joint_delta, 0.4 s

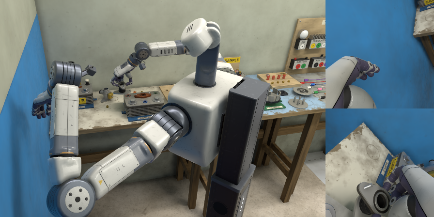R joints 99 50 -99 99 87 -50 -3, 608 -180 156, 13 -11 -99, 63 77 0, 24, tips 16 20 107, 17 74 107, 7 45 63, -10 43 56, -22 42 51. L joints 25 82 27 126 93 -105 32, 366 389 339, 0 0 -100, -100 4 0, 96, tips 15 12 123, 21 -106 124, 4 -106 125, -13 -107 122, -28 -104 102. Torso joints 649. Base. Camera -361 863 879, 48 -71 -52, -82 -58 3

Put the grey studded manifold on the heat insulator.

R530649506594540465441485t501511497i502488496m500500500r500499500l500500500 L498496501501497498499500 T501 B500500500
